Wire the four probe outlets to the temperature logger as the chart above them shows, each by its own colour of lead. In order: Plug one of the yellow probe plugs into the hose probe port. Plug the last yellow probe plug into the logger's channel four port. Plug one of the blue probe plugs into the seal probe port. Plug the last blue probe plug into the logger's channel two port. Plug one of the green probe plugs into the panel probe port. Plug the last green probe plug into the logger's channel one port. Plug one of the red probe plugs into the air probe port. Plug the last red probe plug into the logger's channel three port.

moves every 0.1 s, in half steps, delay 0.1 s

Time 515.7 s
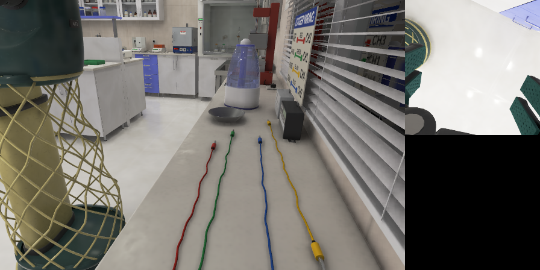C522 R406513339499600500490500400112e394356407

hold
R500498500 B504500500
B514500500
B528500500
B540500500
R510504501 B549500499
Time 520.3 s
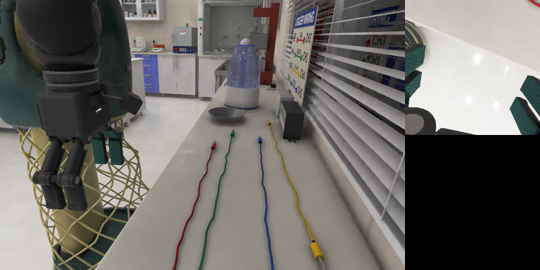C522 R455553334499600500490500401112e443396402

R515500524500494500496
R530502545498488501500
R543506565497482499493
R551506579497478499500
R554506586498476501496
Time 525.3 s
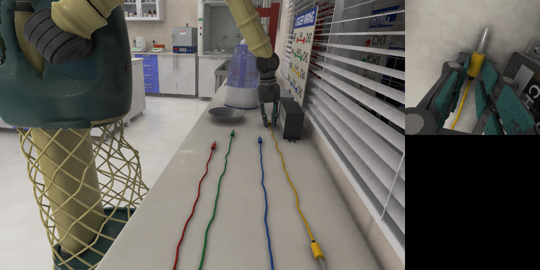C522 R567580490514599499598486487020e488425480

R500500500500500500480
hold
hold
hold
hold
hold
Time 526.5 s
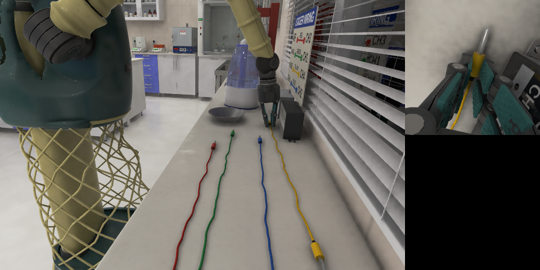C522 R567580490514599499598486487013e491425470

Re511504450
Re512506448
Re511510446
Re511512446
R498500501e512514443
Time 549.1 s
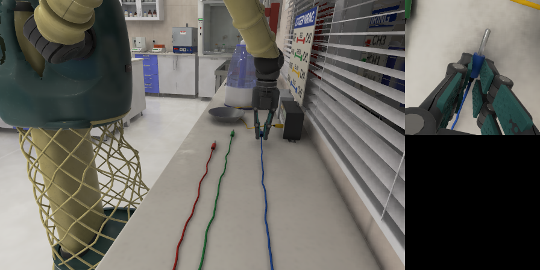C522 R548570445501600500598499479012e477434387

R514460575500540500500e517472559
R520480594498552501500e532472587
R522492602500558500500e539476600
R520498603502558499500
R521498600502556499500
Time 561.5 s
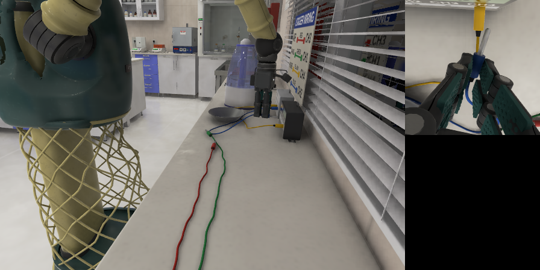C522 R554563473500600499464499407012e484416438

R517522564502476499500
R516540532502486499500
R512542509
R507530501
R502512499
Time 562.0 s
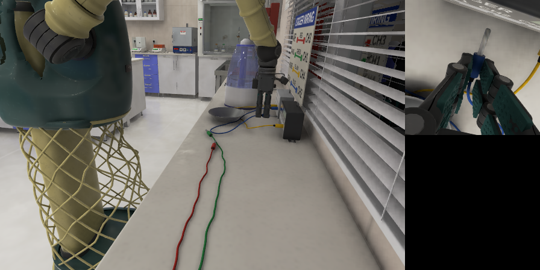C522 R558571485500600500480500402012e491423442

R500502500
hold
hold
hold
hold
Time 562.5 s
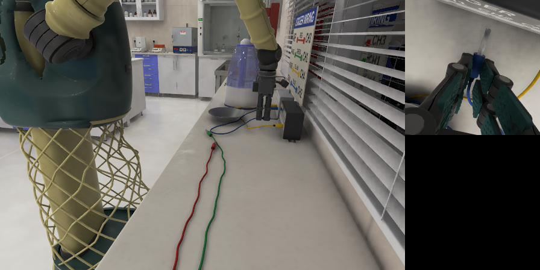C522 R558572485500600500479500402012e491424443

R505500502
R512502500
R515504499500502500500
R514502497
R515498499
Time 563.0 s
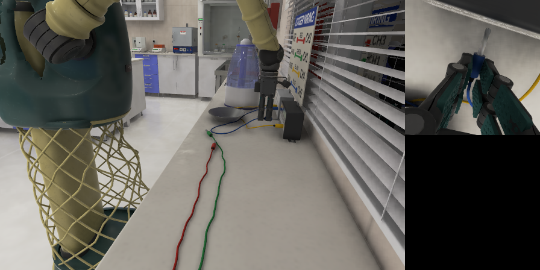C522 R561573485500600500479500402012e492425442

R519498497
R528498496
R535502492
R528502493
R523502496
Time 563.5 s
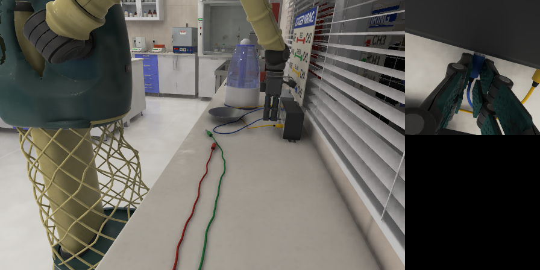C522 R566572484500600500479500402012e494428442

R523502496
R520502496
hold
hold
R504502500
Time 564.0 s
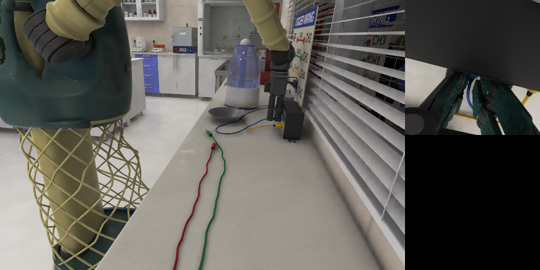C522 R569572483499600500479500402012e495430441

R498502501
hold
R498502501
hold
hold
R498502501500500500514
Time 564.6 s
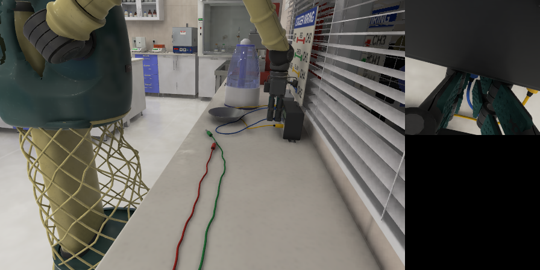C522 R569572483500600500479500402012e494429442

hold
hold
R500500500
R498492501
R494482501e492490490
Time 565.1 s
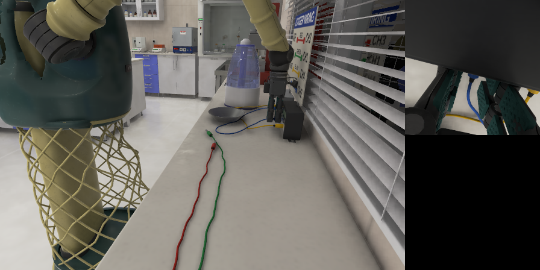C522 R568572483500600500479500402026e494429442

R487466501500496500500
R475452496500488500500
R460456490500472500506
R445478483500452500500
R438500475499440503500e480488438
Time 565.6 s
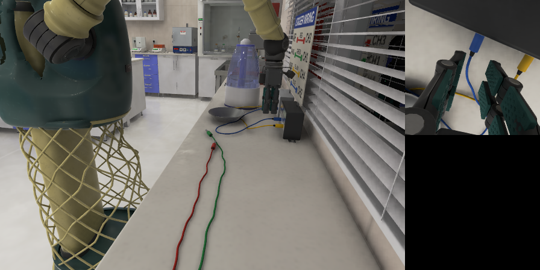C522 R560563482501600500501500400032e487420434

R437508473499436503500e482496434
R437508473501436502500e481498437
R435506474500436500500e481498440
R435506474498436501504e479500441
R435510474499436503500e480504443
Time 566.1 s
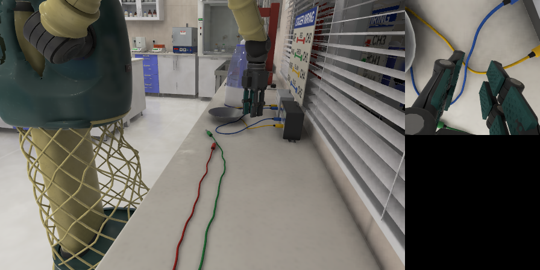C522 R544564475501600500553500416032e483419420

R435510474499436503504e480504443
R436508476498438501500e480504443
R436506476500438500500e478506444
R435508474501436502500e476506445
R436508471499436503505e477508446
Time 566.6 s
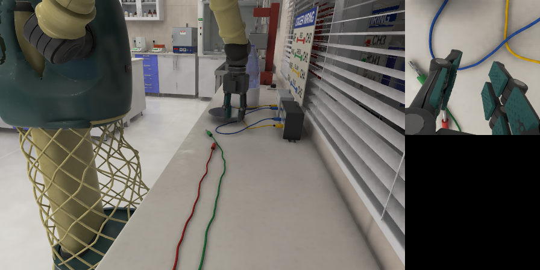C522 R524567467501600500595499468038e475420402

R437508473499438503500e476510447
R439508476498440501500e476510452
R440508478498442501500
R451506481499452503500
R468502488501470502500
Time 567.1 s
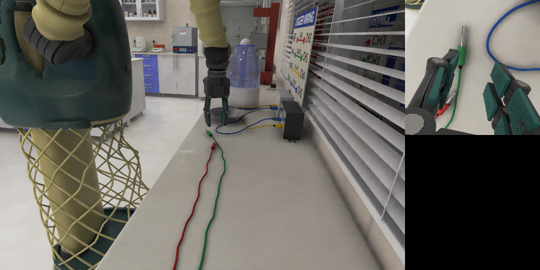C522 R508569461500600500597500523043e468422390

R484502495500484500506
R495500498
hold
R501500502500500500496
hold
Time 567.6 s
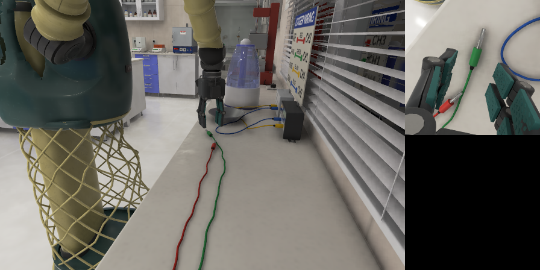C522 R506569460500600500596500530049e467422388

hold
hold
hold
R499508498500500500484
R501520497
R502534499
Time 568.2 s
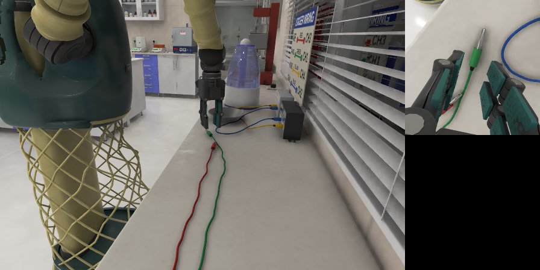C522 R506571459501600500595499530029e469423389

R502542499499498503500e530526509
R502536499e525524504
R502526499e518514504
hold
R498502501
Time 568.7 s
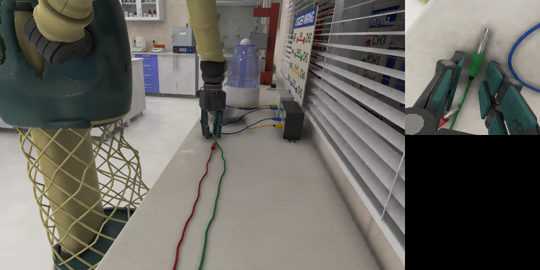C522 R506580459499600500595501531030e475428391

R498500501
R500500500500500500470
R500500500
hold
hold
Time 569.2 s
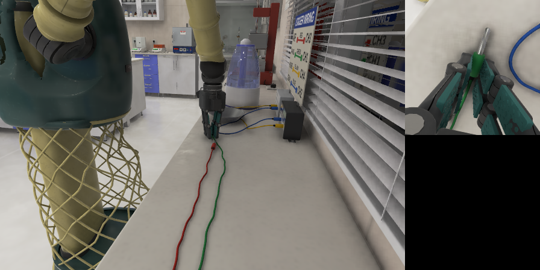C522 R506580459499600500595501531013e475428391

hold
hold
R500486500
R501468502500502500500
R505444509500506500500
R512430518498512501500e469470494
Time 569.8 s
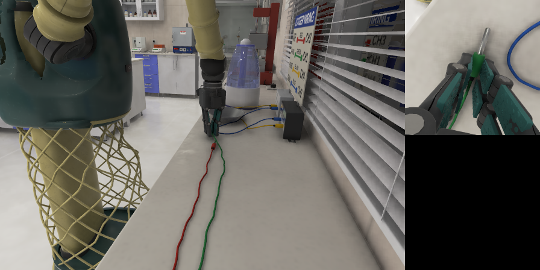C522 R507575459499600500596501529012e470424389

R531442544498530505500
R552466570500550509500
R567488584500560512500
R569498588501564511500e557514578
R567498589502564508500e553518571
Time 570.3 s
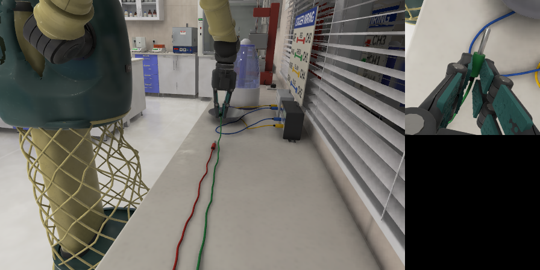C522 R519564475492600500599508489012e479423405

R566498587504564507500e547520568
R569500588507566508500e543522565
R570500589507566508500e539522563
R569500588508566507500e536522560
R569500588509566504500e531522561
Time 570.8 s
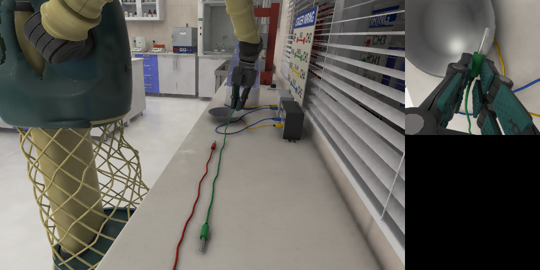C522 R538564499486598511573518434012e491428423

R569500588509564504500
R569500588511564503500
R571500587512566500500
R571500587512566500500
R570498585511564499500
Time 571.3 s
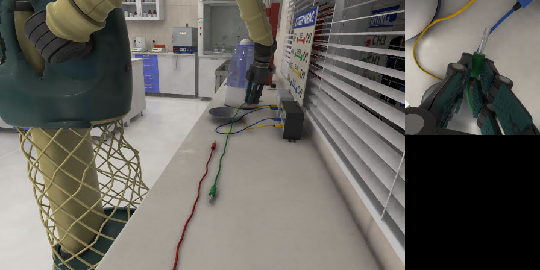C522 R557564524493596526521527406012e497433442

R565504581510562497500
R549520564507546496500e511516565
R532536546505526497500e515528544
R516538525505512497500
R507532512
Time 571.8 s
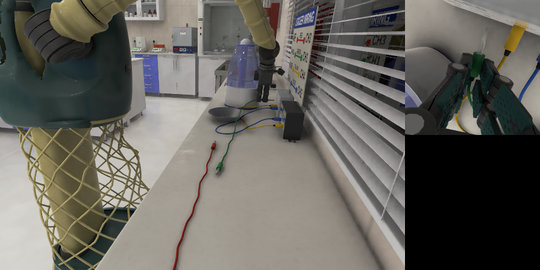C522 R571569542505594533481534408012e501438459

R499518503
R500504500499500498500
hold
hold
hold
